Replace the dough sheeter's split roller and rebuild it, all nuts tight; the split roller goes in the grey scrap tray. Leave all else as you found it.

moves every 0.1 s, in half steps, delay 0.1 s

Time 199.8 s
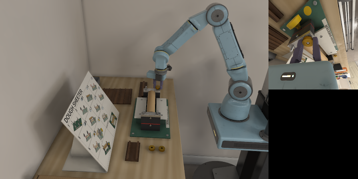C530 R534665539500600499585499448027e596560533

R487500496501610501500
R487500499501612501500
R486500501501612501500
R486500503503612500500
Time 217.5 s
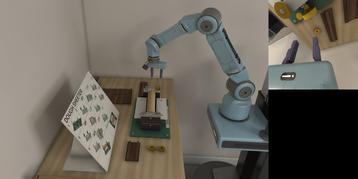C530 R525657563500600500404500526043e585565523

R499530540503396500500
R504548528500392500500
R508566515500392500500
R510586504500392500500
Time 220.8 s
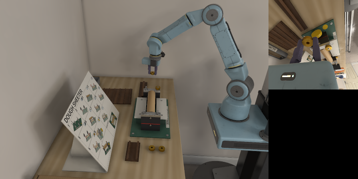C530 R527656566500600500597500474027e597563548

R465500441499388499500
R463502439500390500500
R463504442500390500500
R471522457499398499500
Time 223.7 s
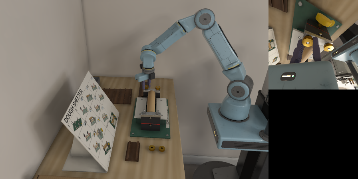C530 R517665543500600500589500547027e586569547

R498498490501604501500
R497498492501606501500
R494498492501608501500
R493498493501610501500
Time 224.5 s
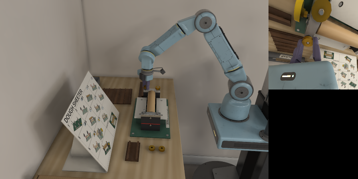C530 R515666539500600499540499408027e583568532

R489498503503614500500
R489498506503612500500
R492498509503610500500
R493498510503610500500
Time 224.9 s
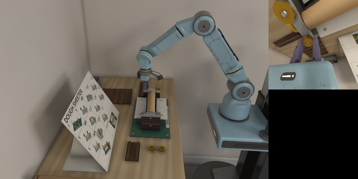C530 R512666539500600499457499410027e580569526

R495496512501612499500
R498496511501610499500
R499496513501610499500
R502496513501610499500
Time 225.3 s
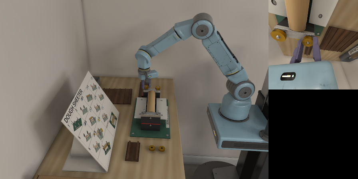C530 R511666542500600500404499473027e577571519

R505496513501612499500
R506496511501612499500
R509496508499612499500
R510496507499610499500
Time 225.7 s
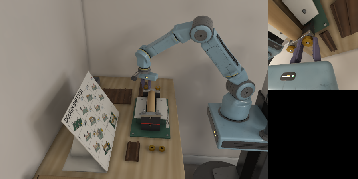C530 R512666545500600500416500555027e575573512

R510496504499610499500
R511496502499610499500
R511496499499612499500
R511496497499612499500
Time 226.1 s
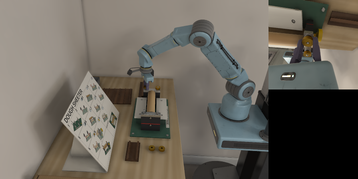C530 R514666546500600500485500599027e573576504

R510496495499614499500
R508496494500610500500
R505496494500584500500
R500496497500536500500
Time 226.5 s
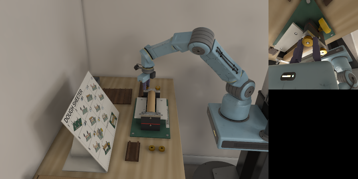C530 R517666545500600500564500577027e571581493

hold
R497496500500500500500
R497496500500500500511
R500496503
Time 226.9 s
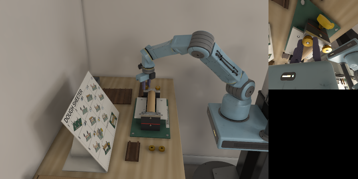C530 R517666545500600500576500565027e570583490

R504496504
R503500508500468500500
R495502512500420500500
R485502511500390500500
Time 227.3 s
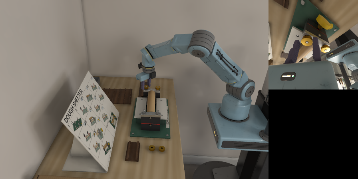C530 R518665545500600500570500572038e571581492

R482500508500382500500
R482498502500382500500
R483498498500380500500
R483500495500380500500
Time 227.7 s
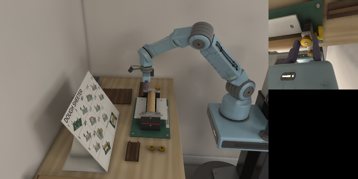C530 R514666547500600500492500600038e573576504

R484500491500382500500
R487500488500384500500
R491500483500384500500
R494500483500384500500
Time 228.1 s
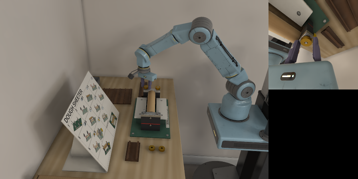C530 R510666545500600500416500554038e574573513

R498500482499384499500
R502500483500384500500
R506500484500382500500
R512500484500384500500
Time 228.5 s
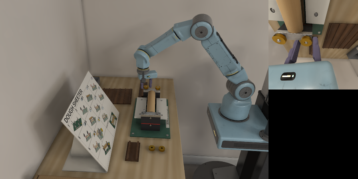C530 R510666541500600500405500468038e577571519

R515500487500382500500
R517500491501382499500
R517500494501384499500
R517500499499386499500
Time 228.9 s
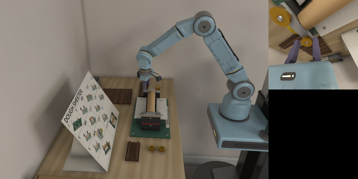C530 R513666538500600500466500406038e580569526

R519502503499386499500
R516500506500388500500
R515500508500390500500
R513500512499388499500
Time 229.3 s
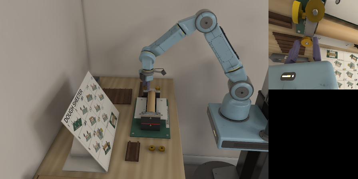C530 R516666539500600500549500413038e584567533

R511500515499392499500
R508500515500394500500
R504502517500394500500
R501502517499392499500
